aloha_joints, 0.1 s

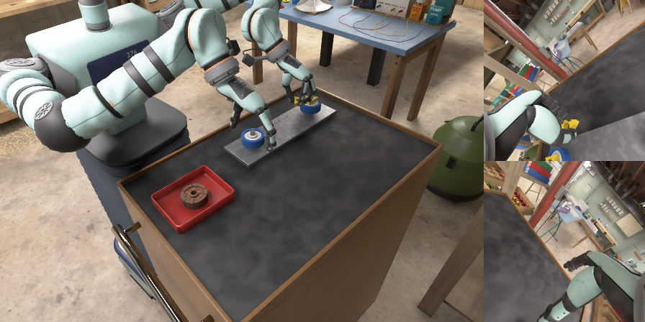R joints 97 30 -50 79 96 -120 100, 589 -11 178, -1 0 -100, 100 2 -1, 81, tips 13 -11 103, 17 86 105, 3 89 105. L joints 114 76 -97 118 92 -84 111, 527 230 109, 6 1 -100, -97 -25 -6, 14, tips 11 -24 104, 18 -46 106, 2 -55 106. Torso joints 240. Base. Camera 938 -383 563, -54 52 -67, 73 68 -6
[1.987, 1.331, -1.697, 2.061, 1.600, -1.460, 1.937, 0.17, 0.011, -0.024, 0.104, 0.018, -0.046, 0.106, 0.002, -0.055, 0.106, 1.698, 0.530, -0.870, 1.387, 1.670, -2.092, 1.745, 1.00, 0.013, -0.011, 0.103, 0.017, 0.086, 0.105, 0.003, 0.089, 0.105, 0.240, 0.000, 0.000, 0.000]

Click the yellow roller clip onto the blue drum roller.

[2.068, 1.197, -1.743, 2.100, 1.663, -1.564, 2.183, 0.00, 0.018, -0.046, 0.097, 0.016, -0.031, 0.099, 0.004, -0.043, 0.101, 1.699, 0.540, -0.854, 1.352, 1.656, -2.077, 1.706, 1.00, 0.013, -0.011, 0.103, 0.017, 0.088, 0.104, 0.003, 0.089, 0.105, 0.240, 0.000, 0.000, 0.000]
